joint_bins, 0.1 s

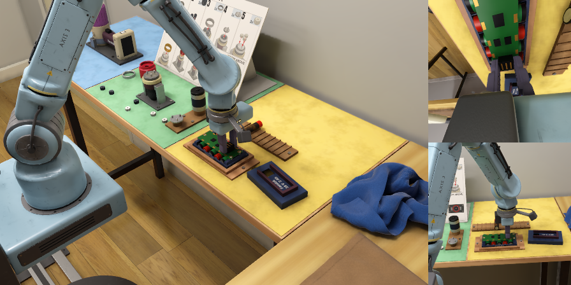R joints 30 26 -6 123 -4 37 -140, 399 -237 891, 1 0 -100, 100 2 1, 22. Torso joints 476. Camera -147 -903 1549, 49 63 -60, 76 -65 -6

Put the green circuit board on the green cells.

128 128 128 128 128 128 128 0 128
